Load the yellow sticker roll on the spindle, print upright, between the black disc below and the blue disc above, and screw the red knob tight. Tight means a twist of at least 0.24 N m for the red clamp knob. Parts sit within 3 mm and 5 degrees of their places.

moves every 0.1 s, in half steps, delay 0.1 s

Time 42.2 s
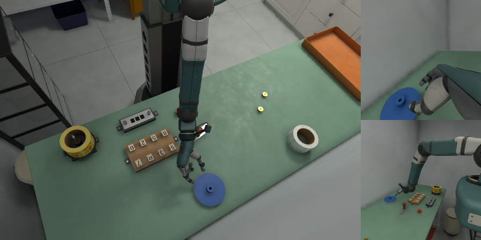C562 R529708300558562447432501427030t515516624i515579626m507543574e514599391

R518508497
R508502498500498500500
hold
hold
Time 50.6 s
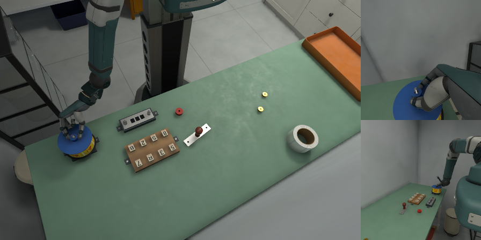C562 R410700333508562422401498488015t516525625i515564626m507545563e458592410

Rt499491500i500513500m500499506
Rt499496500i500507500m499500506
Ri500501500m499500506
Rm500500505
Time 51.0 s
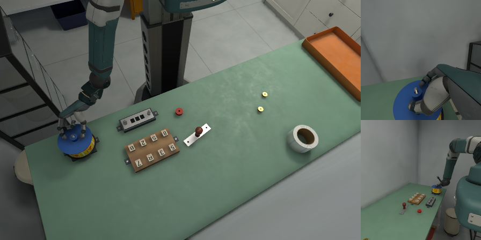C562 R410700333508562422401498488031t515515624i515578626m507544568e458592410

Rt500501500m500500504
Rm500500502
hold
hold
R500490508
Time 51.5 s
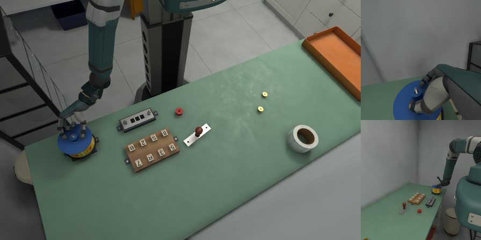C562 R410700333508562422401498488030t515516624i515578626m506544574e458592410

R499478519500502500500
R502464533
R509456545502502499500t500496500i500504500
R535460554
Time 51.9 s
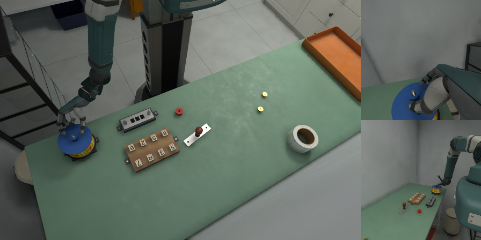C562 R410696336507562422401497490030t515516624i515578626m506544574e457586411

R561472557502498499500
R583488552502494499500
R595500547504490501500
R601508543504488501500
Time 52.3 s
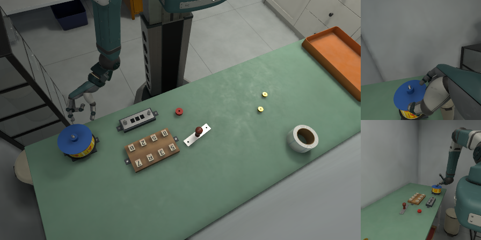C562 R421690348508563423401498488035t515513624i515581626m506544574e460575413

R601512543504488499500
R603516542504486499500
R603516542504486499500
R602518540504484499500
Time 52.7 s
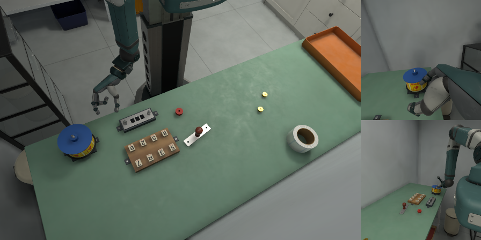C562 R442692358514566426402498479035t515512624i515581626m506544574e465573411

R600520541502484499500
R601524543502484499500
R600524541504482499500
R600526541504480501500
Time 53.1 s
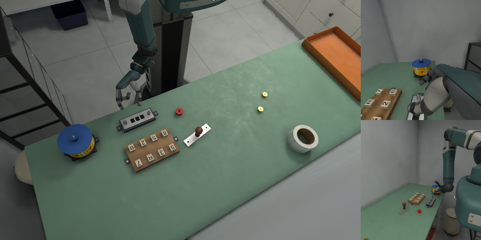C562 R463696368522567429405499469035t515512624i515581626m506544574e472576405

R598528542502480501500
R596532540502478499500
R591532538504478499500
R583530533504480501500
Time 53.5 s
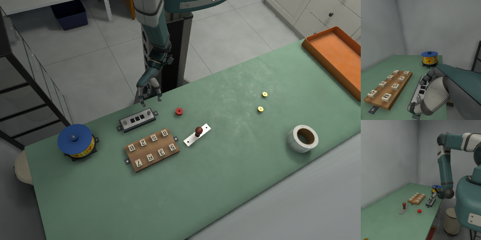C562 R483702377532569435411499455035t515512624i515581626m506544574e481585398

R572526531502480499500
R557522524502484499500
R546518520502486499500
R533512513500490500500
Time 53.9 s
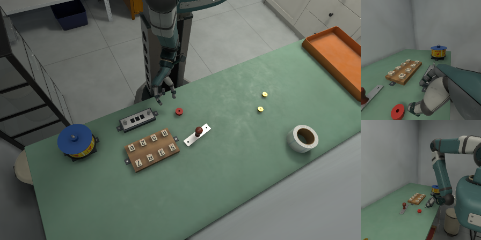C562 R498708384540571441417500444035t515512624i515581626m506544574e491594394

R521506508500494500500
R509502503
hold
hold
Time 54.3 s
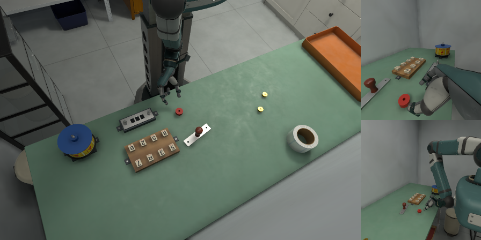C562 R503710386543571444420500440035t515512624i515581626m506544574e495597393

hold
hold
R506510492500498500500
R514520485500496500500
R520530477500492500500
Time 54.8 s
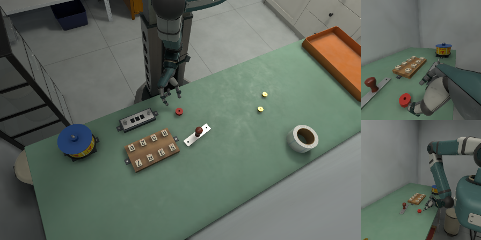C562 R504711385543571444421500439035t515512624i515581626m506544574e495598393

R523536472500492500500
R523536472500492500500
R522532475500492500500t500506500i500495500
R518524482
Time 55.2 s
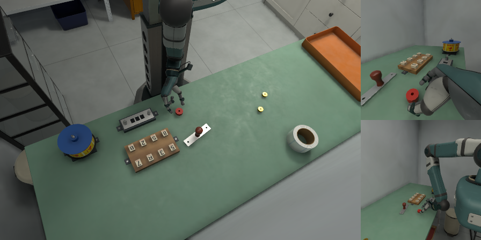C562 R509718380547571447425500434035t515513624i515581626m506544574e500603392

R511516488500496500500i500495500
Rt500504500i500494500
Rt500504500i500494500
R500500500t500504500i500494500
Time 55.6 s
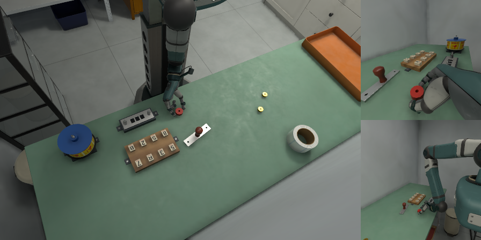C562 R511721378548571448426500432025t515519624i515574626m506544574e503605391

Rt500504500i500494500
Rt500504500i500494500
Rt500501500i500498500
Rt500508498i501491497m500500499
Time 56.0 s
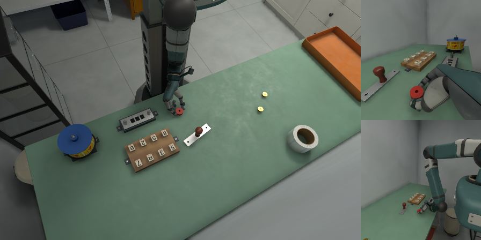C562 R511721377548571448426500432020t515522625i515569626m506544574e503605391

Rt501516496i502484495m500500497
Rt502522494i503480493
Rm500500497
Ri503480494m500500497
Rm500500497
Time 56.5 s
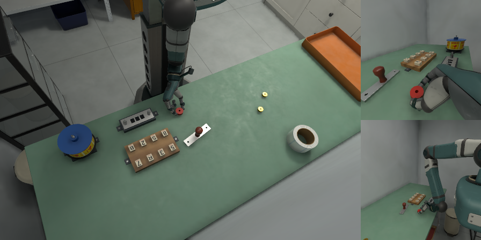C562 R511721378548571448426500432017t515523624i516567625m506544571e503605391

Rm500500497
hold
R500498500m500500497
R500488500
R500472500m500500497
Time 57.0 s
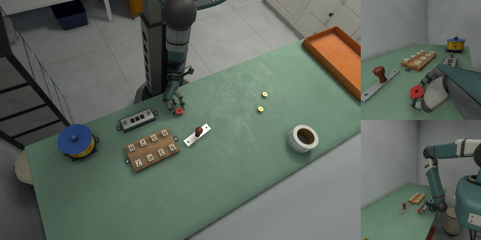C562 R511721378548571448426500432017t515523624i516567625m506544566e503605391

R500452500
R500436500
R495424497500502500500m500501499
R488418495500504500500
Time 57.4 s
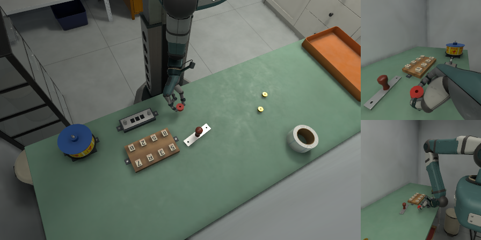C562 R511710378548571448426500433017t515523624i516567625m506544564e503596392

R473420487500508500500
R456426480500512500500
R437438471500516500500
R421450465500520500500
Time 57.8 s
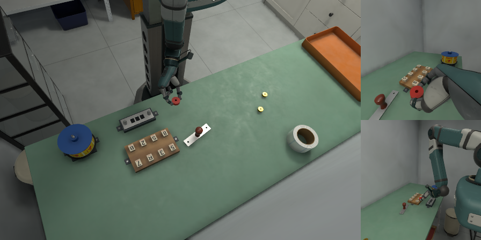C562 R503694374544571445422500438018t515523624i516567625m506545563e499576397

R411462460500522500500
R406468459500522500500
R404474458500520500500
R402480458500520500500
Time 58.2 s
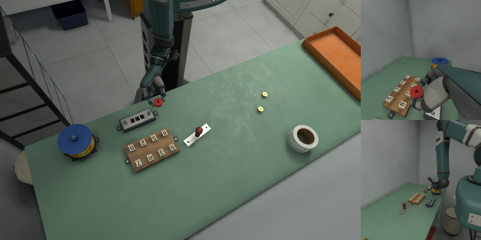C562 R485686365535571439413501450018t515523624i516567625m506545563e489564405

R399484457498518501500
R398486460501518502500
R398490460501516502500
R399492457500516500500
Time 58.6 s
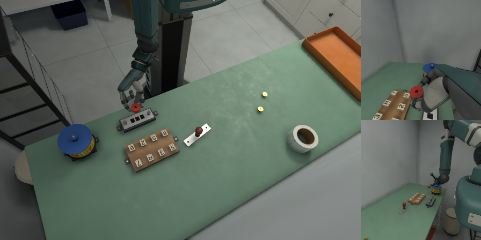C562 R464682356527571435407500462018t515523624i516567625m506545563e480560410

R400498459500516500500
R398500460500514500500
R398504460501512502500
R400508459501512502500
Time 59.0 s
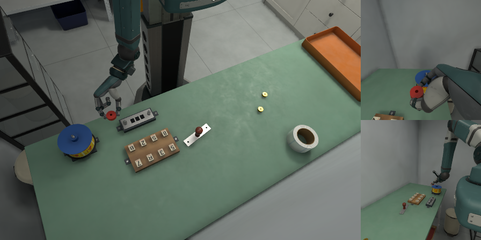C562 R443682346520571432404501472018t515523624i516567625m506545563e473562413

R402514460500512500500
R406518464500510500500
R415518467498508501500t503521495
R427516472498508501500
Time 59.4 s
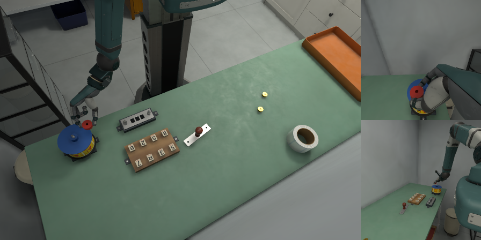C562 R423685338515571431402501479018t515523624i516567625m506545563e465569413

R441514478
R456512484501504502500
R467508489
R479504494500502500500
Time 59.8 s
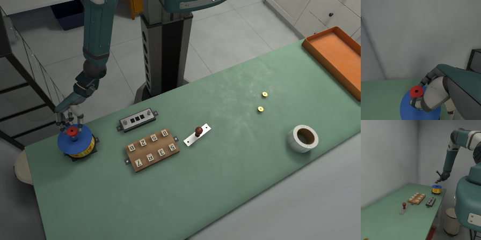C562 R412688333512571430401500483018t517524624i516567625m506545563e461577412

hold
R496500501
hold
hold
